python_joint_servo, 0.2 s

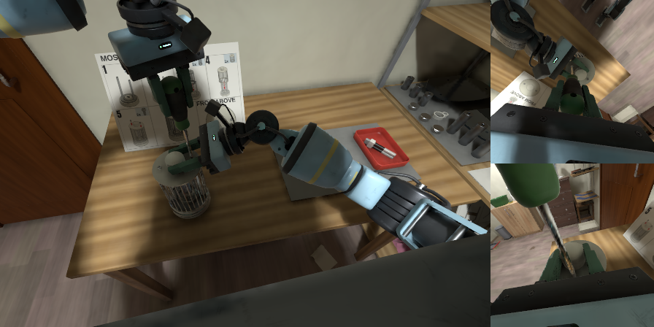R joints 69 20 -53 90 -82 49 -52, 511 74 946, 2 95 -31, 100 -3 -1, 40. L joints 132 14 -93 82 -72 94 -88, 510 35 1096, -1 0 -100, -42 91 1, 32. Torso joints 435. Base. Head -12 52. Camera 171 -16 1338, 60 -13 -79, -21 -98 0
right.servo_j([1.200, 0.350, -0.922, 1.571, -1.429, 0.858, -0.905])
right.gripper.move(0.040)
left.servo_j([2.305, 0.251, -1.626, 1.427, -1.257, 1.648, -1.533])
left.gripper.move(0.032)
torso.move(0.435)
base.move(0.000, 0.000, 0.000)
head.move(-0.209, 0.909)

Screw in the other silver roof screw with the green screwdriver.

right.servo_j([1.202, 0.349, -0.924, 1.570, -1.432, 0.859, -0.905])
right.gripper.move(0.001)
left.servo_j([2.325, 0.258, -1.654, 1.434, -1.231, 1.618, -1.060])
left.gripper.move(0.000)
